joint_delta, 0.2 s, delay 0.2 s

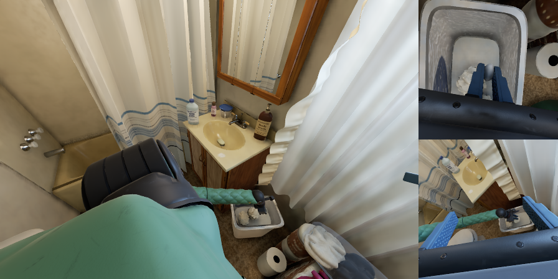R joints 43 35 -26 132 -99 78 19, 613 -54 1211, 22 82 -53, 83 -44 -33, 110. L joints 6 26 -33 85 -148 51 -13, 652 204 445, 34 -26 -90, -61 -79 0, 14. Torso joints 727. Camera 101 70 1495, 41 63 -66, 84 -54 0

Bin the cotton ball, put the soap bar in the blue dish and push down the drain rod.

L502496497487499490496497
